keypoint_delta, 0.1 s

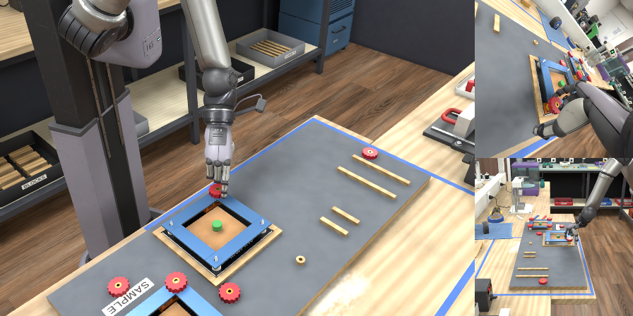R -28 601 698, 0 100 0, -6 0 -100, 42, tips 13 4 105, 15 79 105, 6 37 62, -8 34 55. Camera 660, 0 61 79, 100 0 0

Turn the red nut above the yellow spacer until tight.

R467501481499499496499500505t500499500i497495500m500500499r500500500
